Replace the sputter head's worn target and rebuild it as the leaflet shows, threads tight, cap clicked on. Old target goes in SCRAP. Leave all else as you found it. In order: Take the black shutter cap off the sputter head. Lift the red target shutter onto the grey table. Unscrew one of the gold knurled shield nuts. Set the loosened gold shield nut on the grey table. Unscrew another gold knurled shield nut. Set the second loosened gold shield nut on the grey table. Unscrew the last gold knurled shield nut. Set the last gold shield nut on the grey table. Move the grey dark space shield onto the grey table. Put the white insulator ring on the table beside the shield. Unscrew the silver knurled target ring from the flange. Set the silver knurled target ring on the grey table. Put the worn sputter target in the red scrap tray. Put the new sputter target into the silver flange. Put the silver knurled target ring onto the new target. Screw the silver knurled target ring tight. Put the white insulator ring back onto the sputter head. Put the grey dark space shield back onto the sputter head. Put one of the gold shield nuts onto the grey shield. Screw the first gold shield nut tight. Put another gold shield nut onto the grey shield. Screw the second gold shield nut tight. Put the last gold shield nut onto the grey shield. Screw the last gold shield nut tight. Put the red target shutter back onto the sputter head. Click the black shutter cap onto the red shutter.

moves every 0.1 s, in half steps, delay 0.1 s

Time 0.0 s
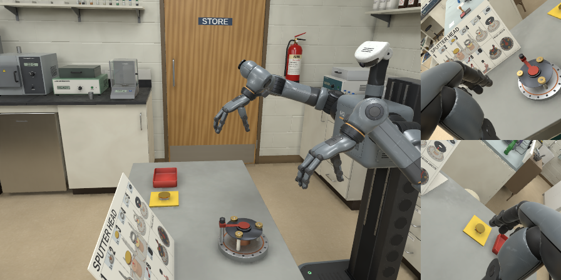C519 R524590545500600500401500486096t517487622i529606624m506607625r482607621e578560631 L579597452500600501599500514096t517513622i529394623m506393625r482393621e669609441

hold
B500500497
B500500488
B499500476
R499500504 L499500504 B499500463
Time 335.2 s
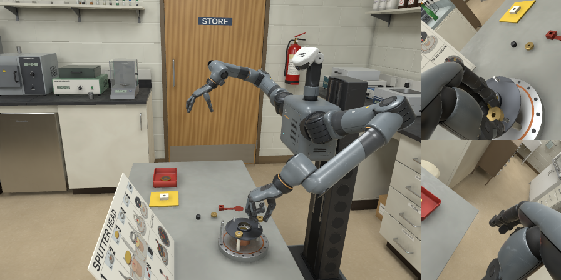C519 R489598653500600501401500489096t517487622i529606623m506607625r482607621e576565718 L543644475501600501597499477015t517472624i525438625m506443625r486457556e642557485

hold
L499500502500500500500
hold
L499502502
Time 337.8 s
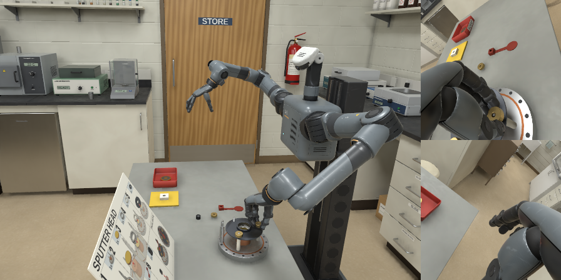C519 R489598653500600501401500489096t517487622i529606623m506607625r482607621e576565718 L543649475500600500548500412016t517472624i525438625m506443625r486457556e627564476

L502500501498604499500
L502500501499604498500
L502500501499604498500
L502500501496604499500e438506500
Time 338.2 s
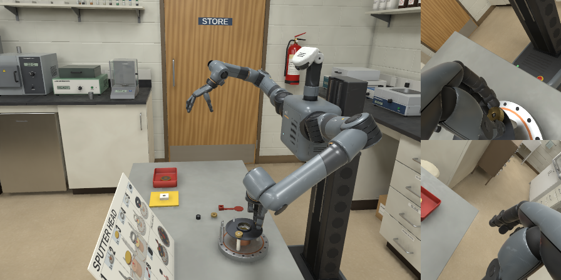C519 R489598653500600501401500489096t517487622i529606623m506607625r482607621e576565718 L543649475499600500472500404016t517472624i525438625m506442625r486457556e611568472

L502500501496604499500
L502500501496604499500
L502502501498604499500
L502502501498604499500
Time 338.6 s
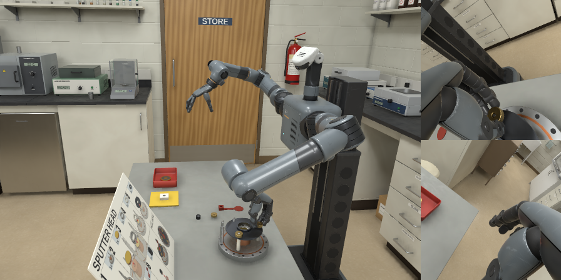C519 R489598653500600501401500489096t517487622i529606623m506607625r482607621e576565718 L543649475499600500413500451016t517473624i525438625m506443625r486457556e600569472

L499502502498604499500
L499502502498604499500t498488497
L500504500498604501500
L501502498498604501500
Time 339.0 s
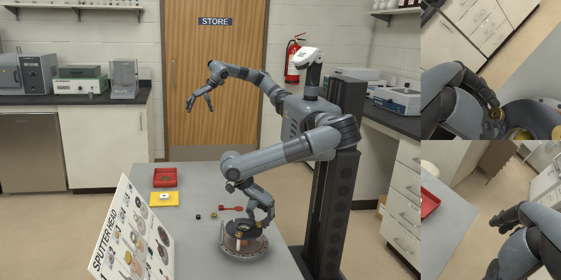C519 R489598653500600501401500489096t517487622i529606623m506607625r482607621e576565718 L543649474500600501403500525015t518472624i525438625m506443625r486457556e599568473

L501502498498606501500
L501502498498606501500
L501504498498604501500
L501504498498604501500
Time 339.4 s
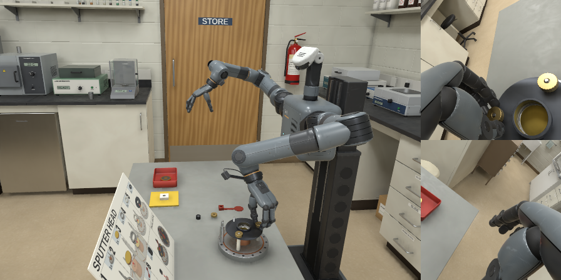C519 R489598653500600501401500489096t517487622i529606623m506607625r482607621e576565718 L543649474500600501449499586016t516472624i525438625m506443625r486457556e609566473

L501504498498604501500e599500516
L501504498498604501500
L500504500499604502500
L502504499499604502500e594498542
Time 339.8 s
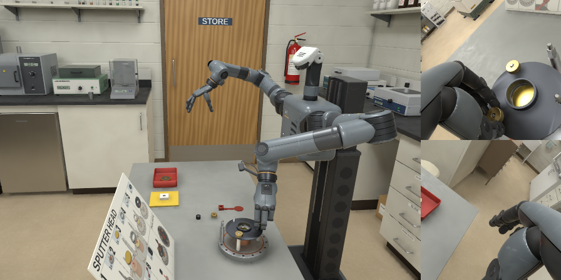C519 R489598654500600500401500489096t517487622i529606623m506607625r482607621e576565718 L543649474500600500523500597016t516473624i525439625m506443625r486457556e629565476

L502502499499598502500
L502502499499562502500
L503502497499522502500
hold
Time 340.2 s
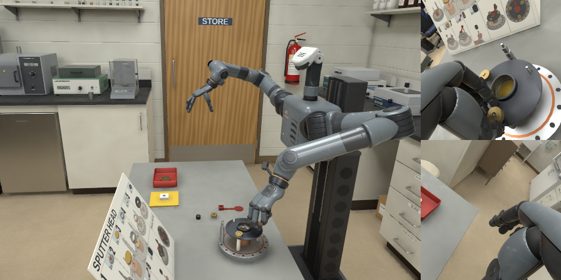C519 R489598653500600501401500489096t517487622i529606623m506607625r482607621e576565718 L543649474501600500577500563016t516472624i525438625m506443625r486457556e644564483

hold
Lt500491498i500505498m500504498
Lt500497499i500502499m500501499
Lt500501500i500499500m500499500
Lt500501500i500499500m500499500
Lt500502500i500498500m500498500
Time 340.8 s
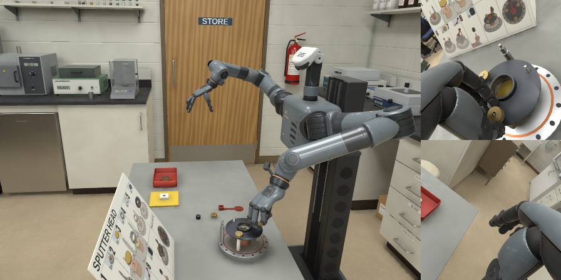C519 R489598653500600501401500489096t517487622i529606623m506607625r482607621e576565718 L543649474500600500578500562018t517474624i525437625m506442625r486457556e644564484

Lt500502500i500497500m500497500
L500500500t500505500i501495500m500493500r500501502
Lt500502500i500495500m500491500r500501505
Lt500499500i500495500r500501505
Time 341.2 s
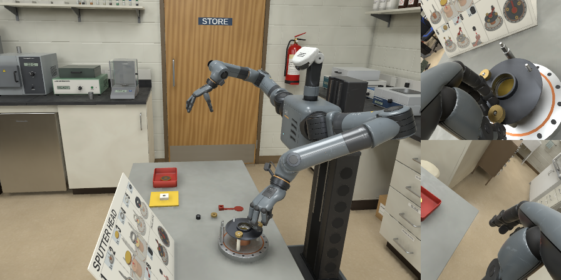C519 R489598653500600501401500489096t517487622i529606623m506607625r482607621e576565718 L543649474500600500578500563025t517477624i525435624m506437625r486457557e644564484

Li500495500r500501505
Lm500499500r500501505
L498498501i500495501r500501505
R499500502 L498496501t500499500
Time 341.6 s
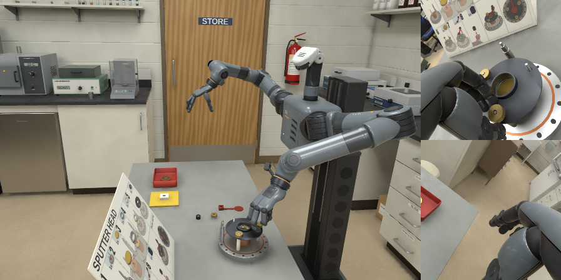C519 R489598653500600501401500489096t517487622i529606623m506607625r482607621e576565718 L543649474500600500578500563027t517476624i525433624m506432625r487459564e644564484

L496492501i500495502r500501502
R500500500 L498488501i500494501
L498482501
L498482501
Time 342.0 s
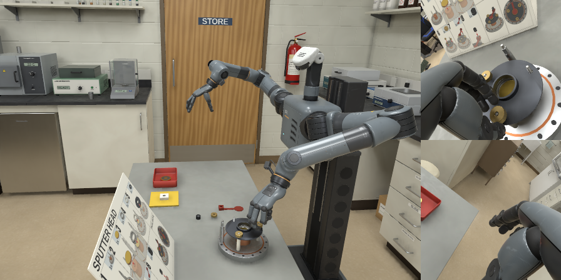C519 R489597653500600501401500489096t517487622i529606623m506607625r482607621e576565718 L543648474500600500578500563028t517475624i526430625m506432625r487460567e645564484

L499486502i500500501
L503490505i500503500
R500500500 Li500504500
Li500503499
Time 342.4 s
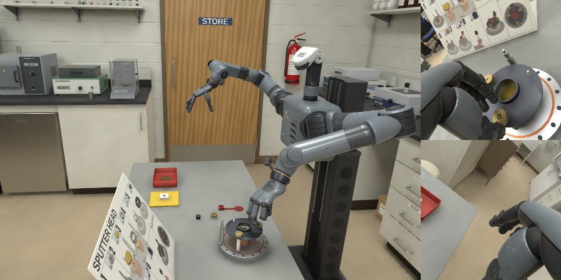C519 R489597653500600501401500489096t517487622i529606623m506607625r482607621e576565718 L543645475500600500578500562028t517475624i526429625m506432625r487460567e646563485

hold
hold
L500500500500478500500t500494500i499507500m500506500
L499500502500450500500i499511500m500511500
L497500503502422499500t500494500i500505500m500505500
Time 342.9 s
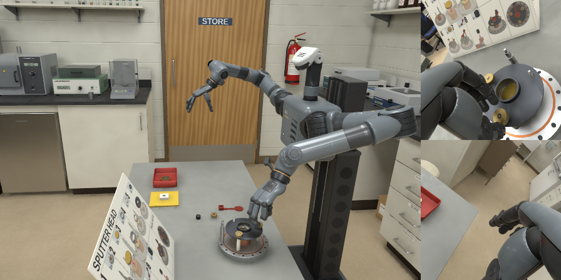C519 R489597653500600501401500489096t517487622i529606623m506607625r482607621e576565718 L543645474500600500570500571021t517472624i525435625m506435625r487460567e643563483

L498502501502398499500t500494500i500505500m500506500
L496500499501386498500t500498499m500501499
L498500501499382498500t501491497i499506498m500506498r500500498
L498498501501382498500t500497499i500502499m500501499r500499500
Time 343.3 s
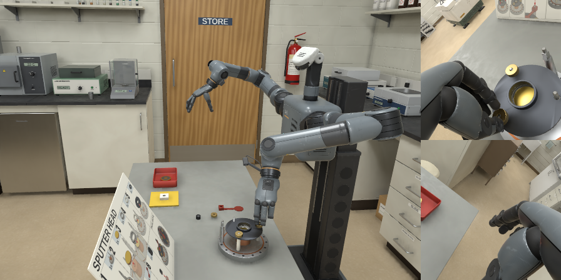C519 R489598653500600501401500489096t517487622i529606623m506607625r482607621e576565718 L543645474500600501513499599009t517466624i525441625m506441625r487460567e628563477

L499498502501380498500t501490497i500505498m500504498r500500498
L499498502501380496500t502484494i499507497m500507497r500500497
L499500502501382496500t502479491i499510496m500510496r500500497e428510499
L499500502502382499500t502487495i499507498m500506498r500500497
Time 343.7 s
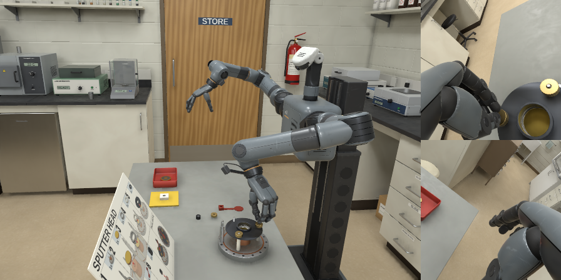C519 R489598653500600501401500489096t517487622i529606623m506607625r482607621e576565718 L543644474499600500432499573000t518457621i524446623m506446622r487460565e607566473

L498498499502382501500t500509503i500496501m500495503r500500503
L502500499502380499500t499510503i500496501m500493503r500500504
L501500498502380499500t499509503
L501500496502382499500i500498501
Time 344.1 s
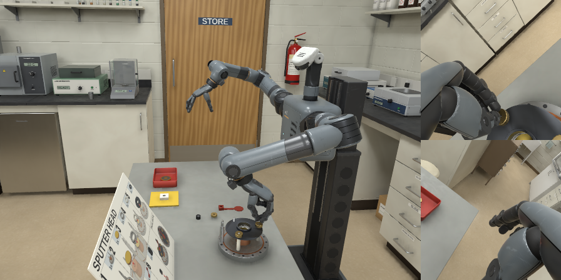C519 R489598653500600501401500489096t517487622i529606623m506607625r482607621e576565718 L543644475500600499400500493000t517460622i524443624m506445624r487460565e599569473

L501498496502382501500t500501501i500500501
L503498497502382501500
L503498497502380501500i500501500
L502500499501380502500
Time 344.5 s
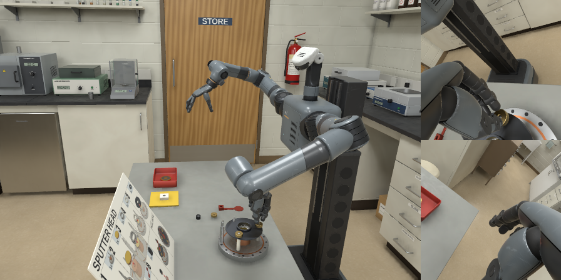C519 R489598653500600501401500489096t517487622i529606623m506607625r482607621e576565718 L543644474501600499442500419006t516465624i524442625m506442624r487460567e605569472

L502500499501382502500
L502500499503382503500e596478522
L502500501501380502500
L501500502501380502500
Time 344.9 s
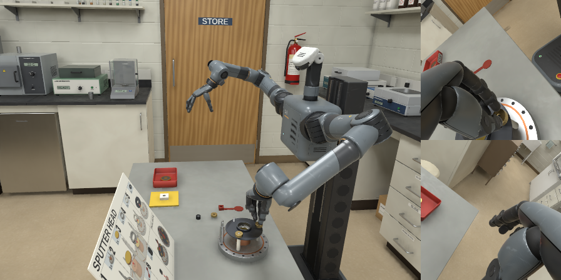C519 R489598653500600501401500489096t517487622i529606623m506607625r482607621e576565718 L543645474501600499526499404006t517464624i524442625m506442624r487460567e623565475

L504502501501380502500
L502500501501384502500e572468546
L502498501499390502500
L499502502499426504500
